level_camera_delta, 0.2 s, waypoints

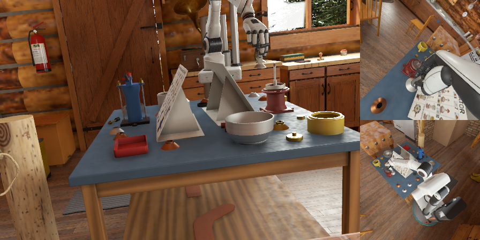R 413 97 1685, 0 100 0, 17 0 -99, 13, tips 21 50 176, 34 81 178, 8 87 177, -14 61 79, -31 60 72. Base. Camera 1097, -3 23 97, 99 11 0

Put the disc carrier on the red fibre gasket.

R510451420500501500488t499508498i499498499m500493497r500500500l501500500 B500500500
